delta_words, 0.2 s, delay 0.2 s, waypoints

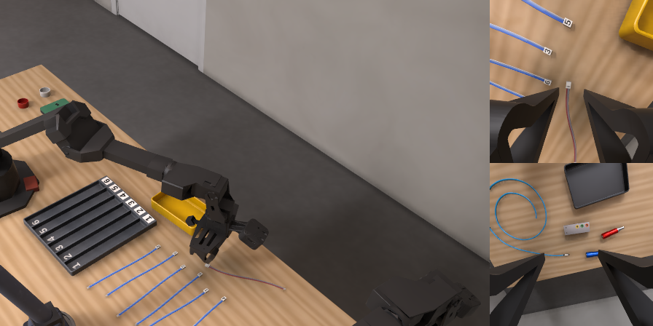R 313 841 478, -3 100 0, -56 -1 83, 66. L 10 1003 816, -1 100 1, 41 0 91, 30. Camera 1039, 6 66 74, 100 -8 0

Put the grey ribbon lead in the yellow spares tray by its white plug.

R right 0 tipaway 0 L left 4 down 24 near 2 tipnear 1 cw 3 close 10
